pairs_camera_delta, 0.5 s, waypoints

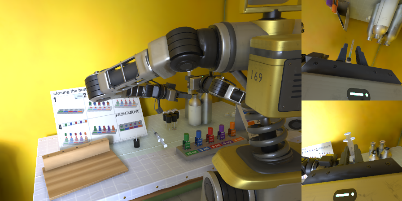R 178 -103 1042, -36 -27 89, 93 -15 33, 15. L 168 -24 1070, 91 10 40, -36 -28 89, 26. Base. Camera 1293, -4 -95 -31

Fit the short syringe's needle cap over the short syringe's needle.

R: position x=+1 y=+1 z=+1 rotation rx=-0.1 ry=+0.1 rz=-0.4 grip=-15 | L: position x=-44 y=-20 z=-25 grip=+3 | base forward=+0 left=+0 turn_left=+0.0
